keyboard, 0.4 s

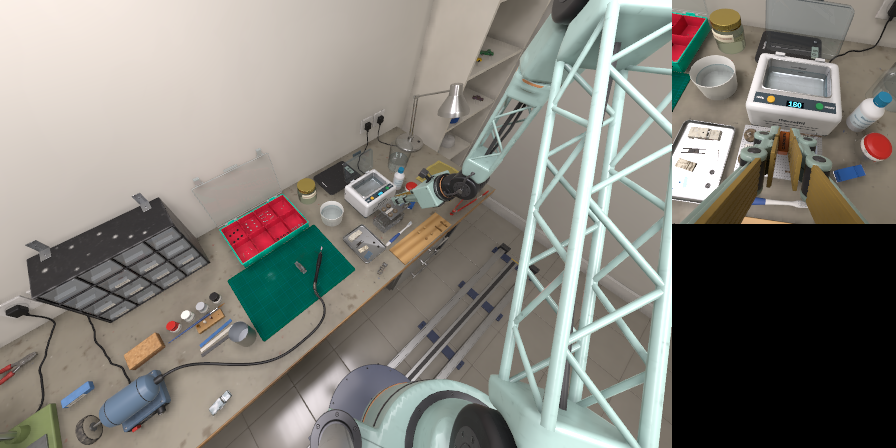R 266 816 681, -40 79 46, 76 1 65, 13. Base. Camera 1758, 0 83 56, 100 0 0

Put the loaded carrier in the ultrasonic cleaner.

> a17 r2 w37 x13
